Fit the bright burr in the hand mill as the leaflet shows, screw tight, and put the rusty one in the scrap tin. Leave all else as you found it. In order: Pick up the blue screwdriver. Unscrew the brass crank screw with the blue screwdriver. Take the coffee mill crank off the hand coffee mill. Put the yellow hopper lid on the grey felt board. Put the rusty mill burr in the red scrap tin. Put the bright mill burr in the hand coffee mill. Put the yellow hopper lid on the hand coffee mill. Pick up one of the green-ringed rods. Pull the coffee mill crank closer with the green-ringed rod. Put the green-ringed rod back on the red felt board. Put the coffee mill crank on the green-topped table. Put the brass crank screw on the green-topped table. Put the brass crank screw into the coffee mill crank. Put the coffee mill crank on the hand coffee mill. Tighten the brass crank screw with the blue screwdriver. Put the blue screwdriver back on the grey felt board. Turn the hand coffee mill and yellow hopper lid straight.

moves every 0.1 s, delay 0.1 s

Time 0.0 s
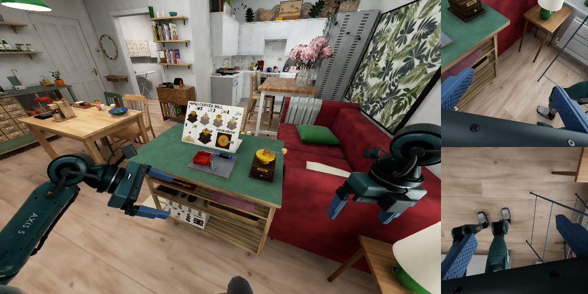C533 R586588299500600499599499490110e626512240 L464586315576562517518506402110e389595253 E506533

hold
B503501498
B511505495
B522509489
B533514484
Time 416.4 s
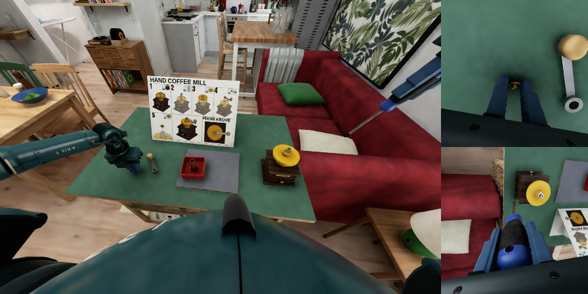C548 R598539319478597512404481481032e630523250 L408635333500600500600500503018e376554270 E505548

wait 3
L500500500500500500515
L500500500500500500513
hold
hold
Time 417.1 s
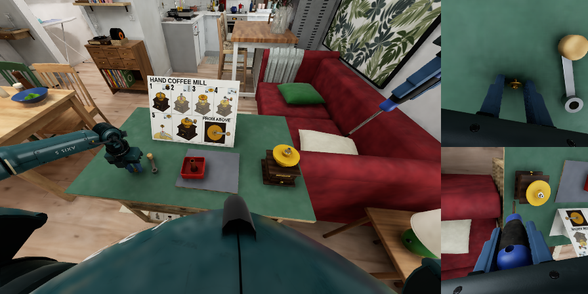C548 R598539319478597512404481481032e630523250 L408635333500600500600500503031e376554270 E505548

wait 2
L500497500
L500495500501499500500
L500494498505497501500
L500494497509494501500
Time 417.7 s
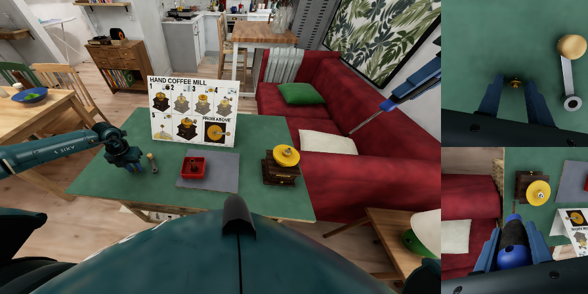C548 R598539319478597512404481481032e630523250 L408633333500600502600500504031e375553269 E505548

L500495495513492502500
L501497495515491502500
L502498495516491502500
L501498495515491502500
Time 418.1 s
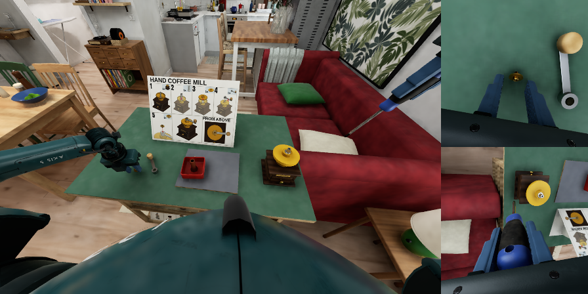C548 R598539319478597512404481481032e630523250 L409632331496598521599501516031e371549261 E505548

L501498496512493502500
L501498497509495501500
hold
L500500500501499500500
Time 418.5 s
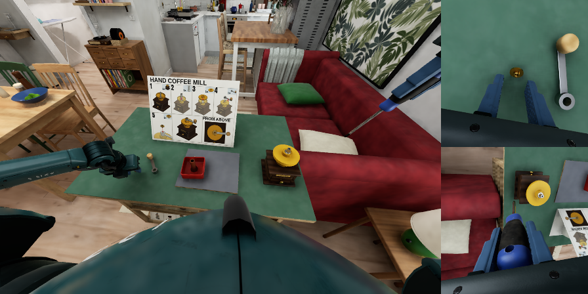C548 R598539319478597512404481481032e630523250 L409631329491593536597500525031e370548258 E505548

hold
L500500500
L500500500500500500483
L500501501
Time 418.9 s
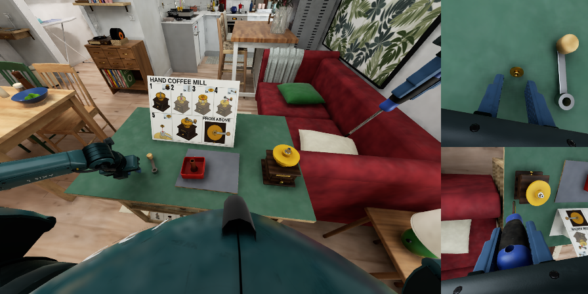C548 R598539319478597512404481481032e630523250 L409631329491593536597500525031e370548258 E505548

L500503502
L499504504
L499505504501500500500
L499505504
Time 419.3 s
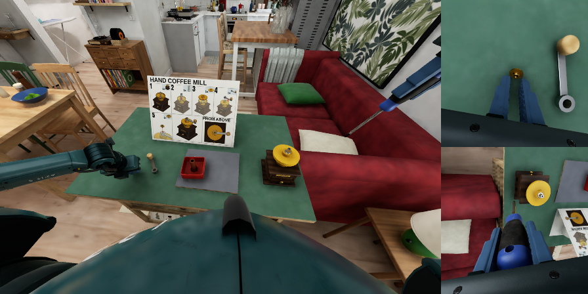C548 R598539319478597512404481481032e630523250 L409632331491593536597500525014e370549259 E505548

L499504503
L499503502
L500502501
hold
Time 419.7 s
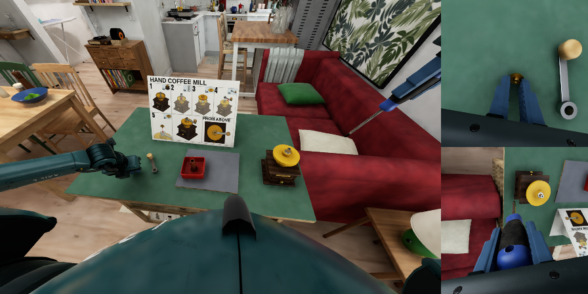C548 R598539319478597512404481481032e630523250 L408633332491593537597500525014e371550259 E505548

L500501500500500500486
hold
hold
hold
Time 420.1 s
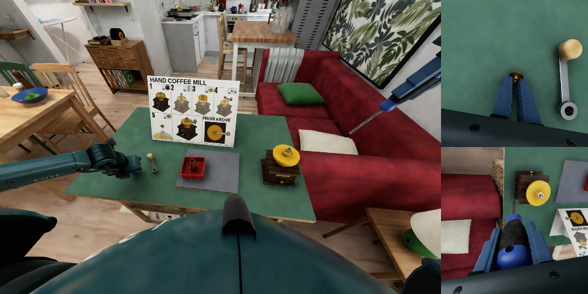C548 R598539319478597512404481481032e630523250 L409633332491593537597500525007e371550259 E505548

hold
hold
L500498500
L500495500
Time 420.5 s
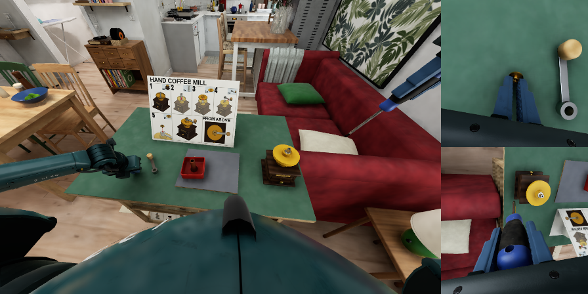C548 R598539319478597512404481481032e630523250 L409633332491593537597500525007e371550259 E505548

L500489501
L500486500
L500488500
L500492500
